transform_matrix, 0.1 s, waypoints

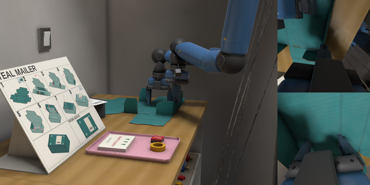R 441 -161 15, 0 0 -100, 100 0 0, 86. L 345 -61 64, 4 -1 -100, -100 1 -4, 3. Camera 83 1412 401, 27 -94 -20, -96 -28 0
right matrix: -0.001 1.000 0.001 0.441 1.000 0.001 -0.003 -0.161 -0.003 0.001 -1.000 0.015; gripper: 0.086
left matrix: -0.006 -0.999 0.040 0.345 -1.000 0.005 -0.006 -0.061 0.006 -0.041 -0.999 0.064; gripper: 0.003

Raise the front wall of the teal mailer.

right matrix: -0.004 1.000 0.003 0.443 1.000 0.004 -0.002 -0.166 -0.002 0.003 -1.000 0.010; gripper: 0.090
left matrix: 0.006 -0.999 0.043 0.346 -1.000 -0.006 -0.001 -0.061 0.002 -0.043 -0.999 0.060; gripper: 0.000
